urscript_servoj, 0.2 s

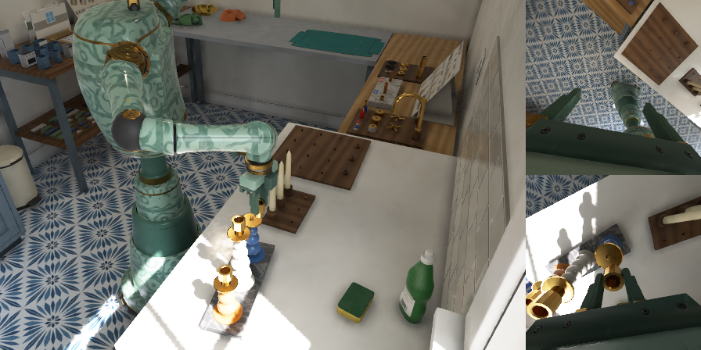R joints 72 79 -76 88 -125 101 -169, 404 -523 212, 0 0 -100, 55 84 0, 33. L joints 133 42 -116 77 162 -124 74, 482 307 493, 1 0 -100, 0 -100 0, 110. Torso joints 509. Base. Camera 391 -1401 945, 2 81 -59, 100 -2 1
servoj([1.2480, 1.3708, -1.3302, 1.5417, -2.1803, 1.7637, -2.9445]) # right
rq_move(179) # right
servoj([2.3264, 0.7274, -2.0212, 1.3412, 2.8196, -2.1675, 1.2973]) # left
rq_move(0) # left
set_torso([0.509])
set_base([0.000, 0.000, 0.0000])

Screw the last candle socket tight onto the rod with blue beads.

servoj([1.2520, 1.3765, -1.3316, 1.5366, -2.1863, 1.7752, -2.9527]) # right
rq_move(197) # right
set_base([0.000, 0.000, -0.0001])
